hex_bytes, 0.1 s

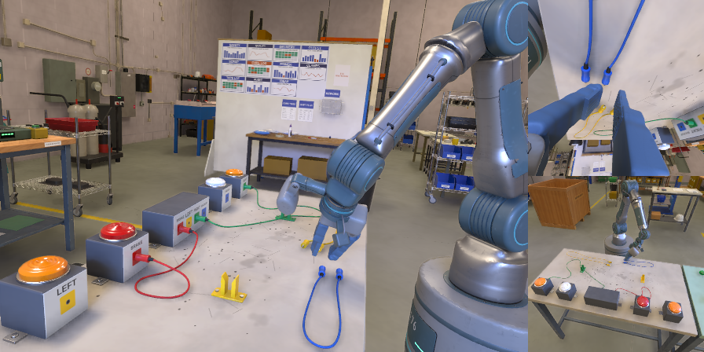R 146 318 732, -9 86 51, -96 -21 18, 23. Base. Camera 384, 2 22 98, 100 -7 0

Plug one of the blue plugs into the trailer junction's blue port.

7FF7F47FF7FF7E7817BF1800800800
